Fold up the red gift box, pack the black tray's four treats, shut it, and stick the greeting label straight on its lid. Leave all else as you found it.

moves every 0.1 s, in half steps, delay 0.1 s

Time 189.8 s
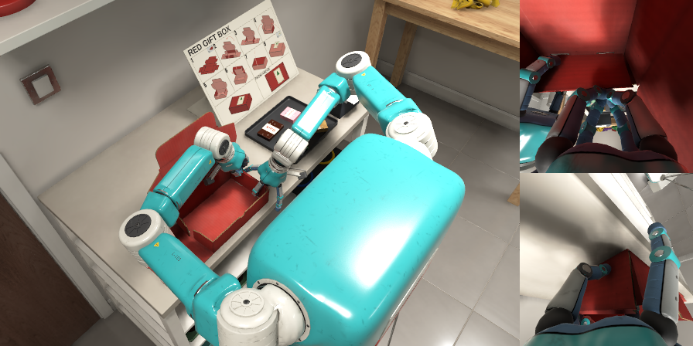C550 R495750442461592503438476425002t500500620i575500622m500516622r425500622e561683493 L478734454525587542404529498000t500504623i505500620m500495624r494500623e437690366

R502502499 L497504497
R502498499 L500492497t500470474
L496478493
L495468491i464500465
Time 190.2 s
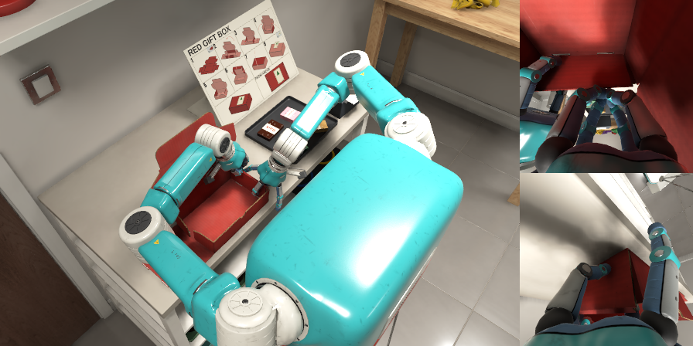C550 R495749442462592503438477425002t500500620i575500622m500515622r425500622e561682493 L478733454524589539404528497000t500504623i505500621m500495624r494500623e437689366

L496478493
hold
hold
hold
L492488478t500477482i470500474m500534467r535500469
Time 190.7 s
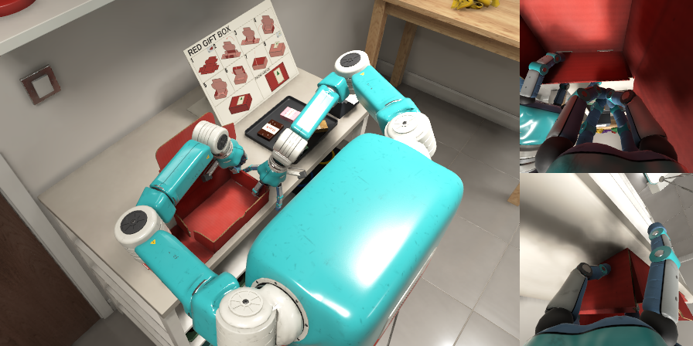C550 R495749442462592503438477425002t500500620i575500622m500515622r425500622e561682493 L477730453524589540404528497000t500504623i505500621m500495624r494500623e436687366

L484478456t500507502i501500500m500505495r505500496
L481478443t500545507i546500508m500464506r463500507
L480482439t500569499i572500500m500429498r429500498
L475486437500502500500t500560495
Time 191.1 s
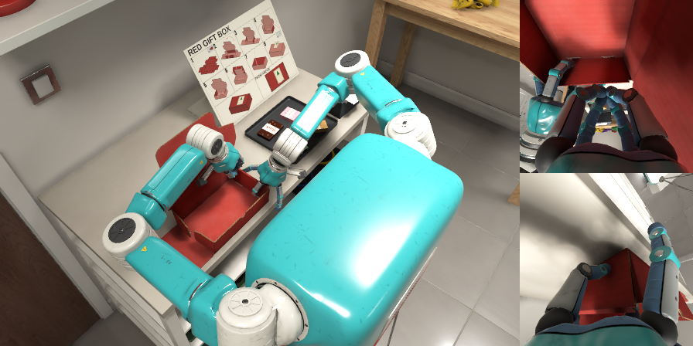C550 R495749442462592503438477425002t500500620i575500622m500515622r425500622e561682493 L474726445524588540404528497011t500515627i513500624m500491625r489500625e430686359

L474486435t500536491m500455491
L472490432501504502500r483500493
L470492431504506502500i505500497
L469494429503506500500t500501499
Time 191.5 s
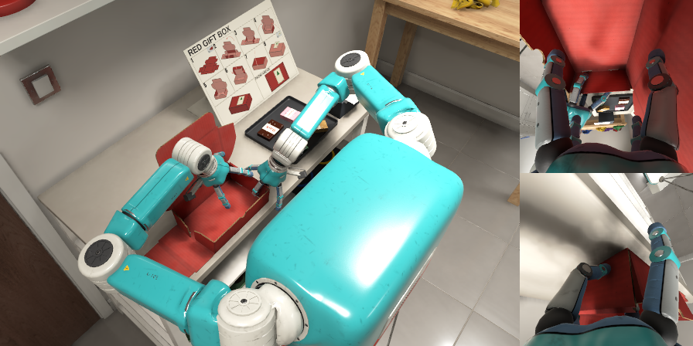C550 R495749442462592503438477425002t500500620i575500622m500515622r425500622e561682493 L468724431524588540404527499126t500577622i576500622m500425623r425500623e422686346

L466494429503506500500i500500499r499500499
L466496432504508502500t500498500m500501500r501500500
L466498435507512502500t500499500m500501500r501500500
L467500439511518504500
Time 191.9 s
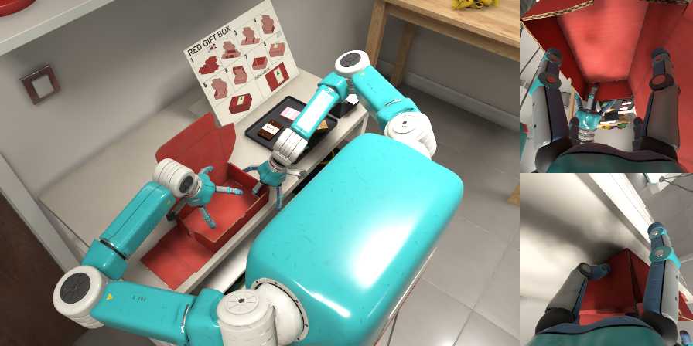C550 R495749442462592503438477425002t500500620i575500622m500515622r425500622e561682493 L462723418525587542404526503126t500578621i577500621m500423621r423500621e416686329

L466502442512522505500
L466504445515526506500
L466506445518528506500e501496415
Re497496500 L466508448518528506500
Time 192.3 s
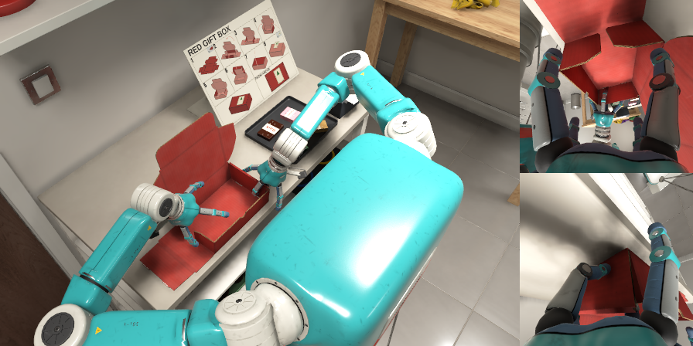C550 R495749442462592503438477425002t500500620i575500622m500515622r425500622e561682493 L454724404528585545404522519126t500577621i577500621m500424621r424500621e414687311

L468510453518528506500
L472520464518530506500
L477528473519530507500
L480532483519530507500
